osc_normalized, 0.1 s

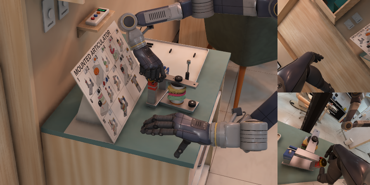R 541 -153 119, 0 1 -100, -76 65 1, 21, tips 17 22 107, 17 72 108, 6 44 74, -10 40 66, -22 39 60. L 532 386 278, 65 -17 -74, -72 19 -67, 96, tips 15 12 123, 21 -106 124, 4 -106 125, -13 -107 122, -28 -104 102. Base. Camera 618 1324 1054, -2 -83 -56, -100 0 3

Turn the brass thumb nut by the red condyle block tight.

[0.001, 0.003, 0.004, 0.002, 0.003, 0.106, 0.56, 0.000, 0.000, 0.000, 0.000, 0.000, 0.000, 0.000, 0.000, 0.000, 0.000, 0.000, 0.000, 0.000, 0.000, 0.000, 0.000, 0.003, -0.001, 0.000, 0.000, 0.000, -1.00, 0.000, 0.000, 0.000, 0.000, 0.000, 0.000, 0.000, 0.000, 0.000, 0.000, 0.000, 0.000, 0.000, 0.000, 0.000, 0.000, 0.000, 0.000]
